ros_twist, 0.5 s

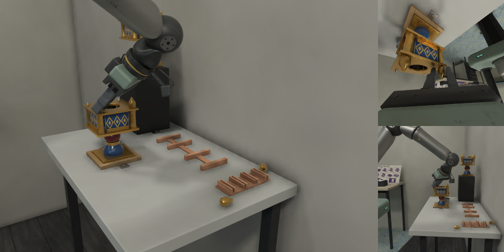R 483 130 156, -49 50 -72, -71 -70 0, 24. Base. Camera 230 -583 357, 55 77 -32, 82 -57 1

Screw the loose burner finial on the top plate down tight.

twist: {linear: {x: -0.003, y: 0.003, z: 0.001}, angular: {x: -0.50, y: -0.49, z: 0.00}}
gripper: {position: 0.024}
cmd_vel: {linear: {x: 0.000, y: 0.000}, angular: {z: 0.000}}
